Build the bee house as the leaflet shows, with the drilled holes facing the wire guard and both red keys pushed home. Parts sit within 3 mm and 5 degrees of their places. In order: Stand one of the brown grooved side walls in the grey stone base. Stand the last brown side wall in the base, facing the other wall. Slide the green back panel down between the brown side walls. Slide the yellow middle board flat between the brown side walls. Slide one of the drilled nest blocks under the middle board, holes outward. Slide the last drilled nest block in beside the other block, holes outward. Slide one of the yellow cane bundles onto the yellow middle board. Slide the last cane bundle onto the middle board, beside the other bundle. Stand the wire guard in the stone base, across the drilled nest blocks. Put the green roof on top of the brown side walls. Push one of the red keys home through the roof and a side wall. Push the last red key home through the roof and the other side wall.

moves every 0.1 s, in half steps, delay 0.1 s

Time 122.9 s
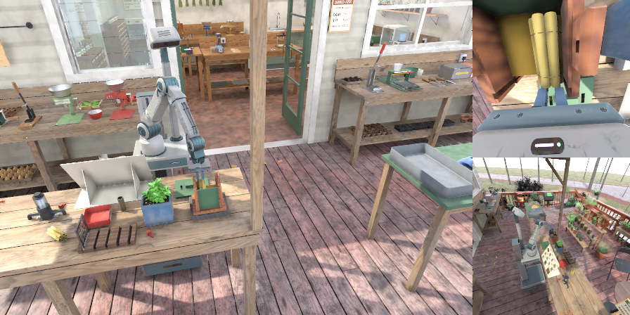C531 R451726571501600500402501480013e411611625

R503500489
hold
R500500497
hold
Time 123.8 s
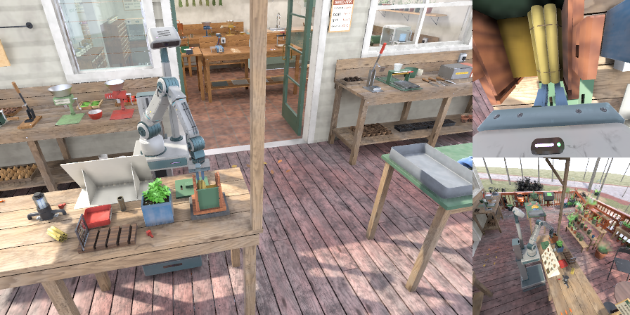C531 R451726571501600500402501479013e412611625

R432482553506496506500
R403480543508494509503
R383478525511492512500
R377480515514490512517
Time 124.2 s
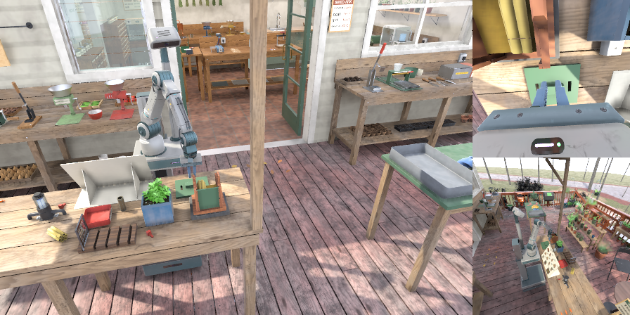C531 R436722581496600503403497476016e405604631

R372482508518488510500
R371484501520488509517
R374486495522486506500
R376488491525486503517
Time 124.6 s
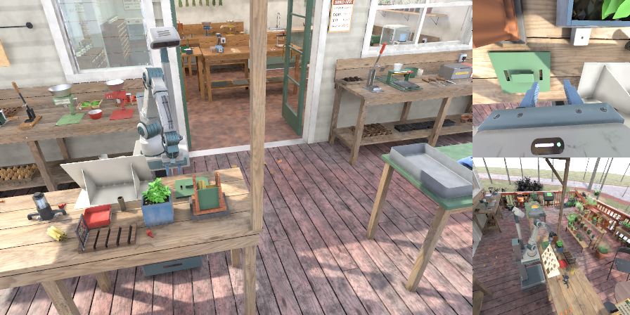C531 R410719581489598514406494467050e393600630

R376492485526484498500
R379496480526484495500
R383500473524482491500e474518447
R388502463523482486500e475524439
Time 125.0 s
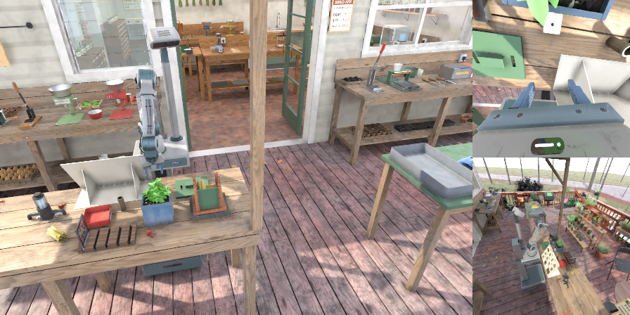C531 R386717578488595530410503456067e386600623

R391506455519484482500e468530431
R392510448513484479500e458534427
R395514442509484478500e451536428
R398516439503484477500e445540431
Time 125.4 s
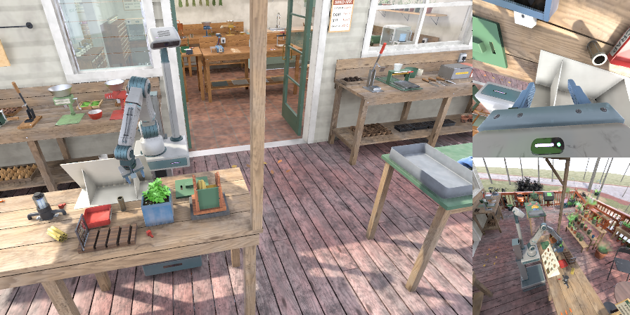C531 R364719568497591541417521448067e379606610

R398520437499486479500
R398522434496486482500
R398522434492486483500
R398522434489486486500
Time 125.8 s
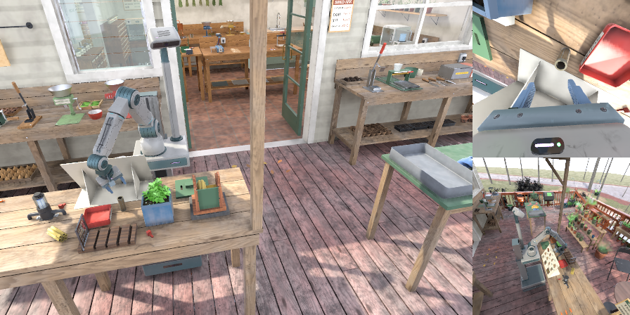C531 R343723554506591541427532440067e367615596

R397522432486488488500
R397522432485488490500
R397524432483488491500
R396524434482488495500e436556470
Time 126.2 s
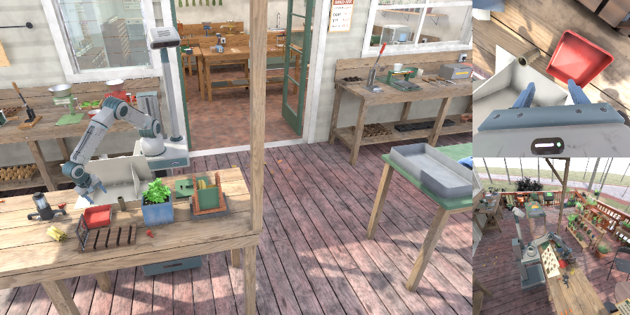C531 R323727539512594533436533431067e353625587

R394522432479488498500e440558474
R396520431479488501500
R393520431476488504500
R393520431476488506500
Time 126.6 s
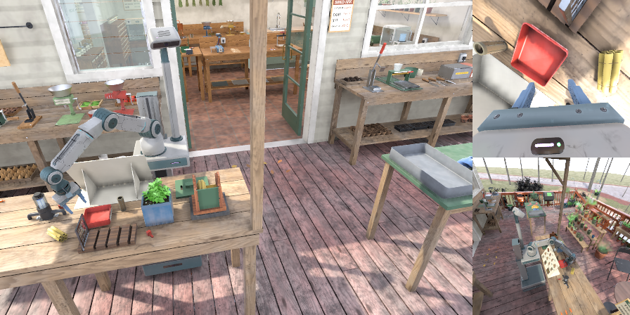C531 R301731525511597521443524422067e339638581

R394520429476488509500
R401520431476490509500
R419528441479492509500
R440532457481494509500
